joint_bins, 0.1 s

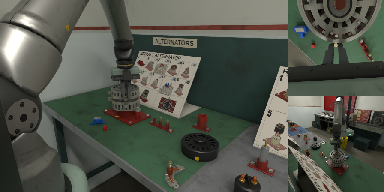R joints 39 41 11 90 -10 50 -22, 533 -294 127, 0 0 -100, -3 -100 0, 10. Torso joints 546. Base. Camera -272 -118 404, 90 -29 -32, -31 -95 -1

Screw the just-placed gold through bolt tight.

120 127 117 128 137 127 165 13 128 128 128 128
